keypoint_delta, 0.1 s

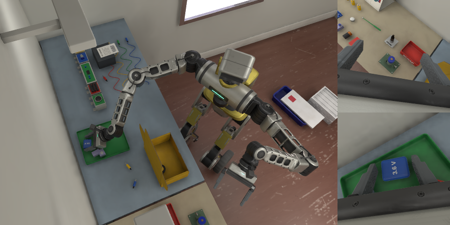R -339 1551 633, -77 64 -7, -9 0 100, 66. L 317 1233 297, -44 59 -68, -84 0 55, 110. Base. Camera 1575, 5 88 47, 100 -6 0

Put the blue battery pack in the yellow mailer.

R500500500499500505500500496 L500500500 B500500500
